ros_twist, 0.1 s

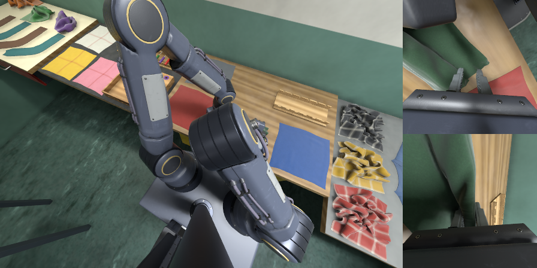R 432 -42 853, 78 5 -62, 62 4 79, 19. L 353 126 856, 0 0 -100, -77 63 0, 27. Base. Head 30 66. Camera 23 31 1464, 35 20 -92, 50 -87 0

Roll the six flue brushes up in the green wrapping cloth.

right_twist: {linear: {x: 0.000, y: 0.000, z: 0.000}, angular: {x: 0.00, y: 0.00, z: 0.00}}
right_gripper: {position: 0.016}
left_twist: {linear: {x: 0.032, y: -0.025, z: 0.031}, angular: {x: 0.02, y: -0.03, z: 0.46}}
left_gripper: {position: 0.065}
cmd_vel: {linear: {x: 0.000, y: 0.000}, angular: {z: 0.00}}
head: {pan: 0.00, tilt: 0.00}
